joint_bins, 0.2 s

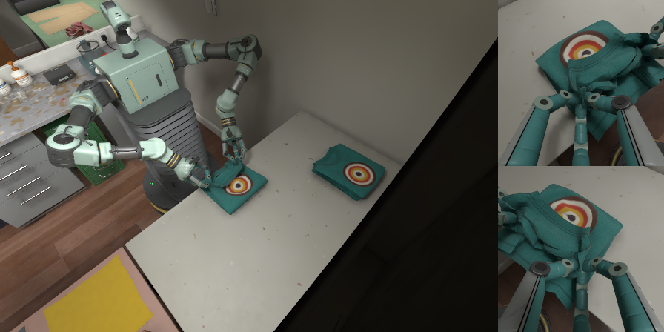R joints 102 36 -119 112 -153 46 -3, 602 -86 45, 63 38 -67, 26 -93 -28, 1, tips 0 -11 143, 6 5 141, -6 5 141. L joints 104 33 -122 113 -155 47 1, 598 74 47, 64 -37 -68, -25 -93 27, 2, tips 0 10 143, 7 -5 142, -7 -4 142. Torso joints 244. Base. Camera 1178 -336 901, -48 39 -78, 68 73 -6

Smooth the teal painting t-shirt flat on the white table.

131 127 128 124 135 125 125 37 128 128 128 128 128 128 128 128 128 131 127 128 125 132 126 126 38 128 128 128 128 128 128 128 128 128 128 128 128 128
